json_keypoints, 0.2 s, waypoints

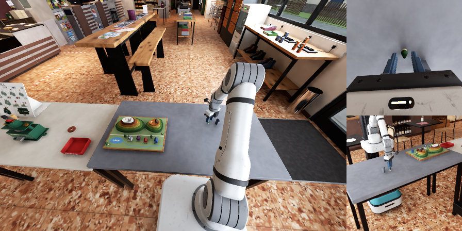R 613 -77 41, 0 0 -100, 64 -77 0, 33. Base. Camera 2 157 746, 67 6 -74, 9 -100 0
{"arm": {"points": [612.6, -76.7, 160.6, 596.2, -56.4, 40.5, 630.2, -97.5, 40.8]}, "base": [0.0, 0.0, 0.000]}

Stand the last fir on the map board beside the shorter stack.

{"arm": {"points": [612.6, -77.8, 135.6, 603.8, -65.8, 15.6, 623.2, -89.1, 15.7]}, "base": [0.5, 0.0, 0.000]}
